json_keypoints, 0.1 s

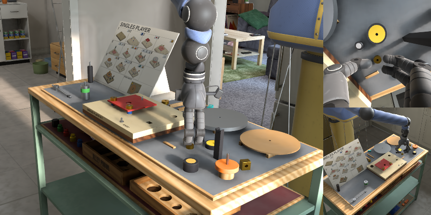R 786 55 35, 0 -1 -100, 58 82 -1, 24, tips 0 -24 159, 15 23 160, -15 23 160. Base. Camera 1512 808 500, -60 -73 -33, -78 62 3
{"arm": {"points": [786.5, 55.6, 155.0, 773.3, 36.9, 35.1, 798.9, 73.0, 34.8], "thumb": [0.0, -24.0, 158.8], "index": [15.2, 22.8, 159.6], "middle": [-15.2, 22.5, 160.3]}, "base": [0.0, 0.0, 0.000]}

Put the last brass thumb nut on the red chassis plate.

{"arm": {"points": [786.0, 54.5, 141.1, 772.7, 35.7, 21.3, 798.4, 71.9, 21.0], "thumb": [0.0, -24.3, 158.2], "index": [15.2, 23.5, 159.9], "middle": [-15.2, 23.3, 160.5]}, "base": [0.0, 0.0, -0.001]}
